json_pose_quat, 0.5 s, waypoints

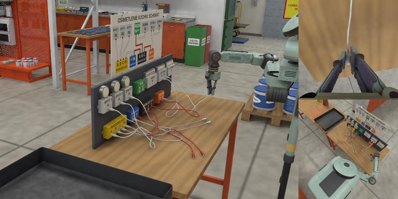R 634 -179 79, -1 -3 -100, 97 -24 0, 11. Base. Camera 132 1888 729, 40 -86 -32, -90 -43 3
{"arm": {"position": [0.634, -0.179, 0.079], "rotation": [0.011, 0.789, 0.614, -0.012], "gripper": 0.011}, "base": [0.000, 0.000, 0.000]}

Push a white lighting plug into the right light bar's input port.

{"arm": {"position": [0.705, -0.155, 0.160], "rotation": [0.015, 0.488, 0.873, -0.008], "gripper": 0.000}}
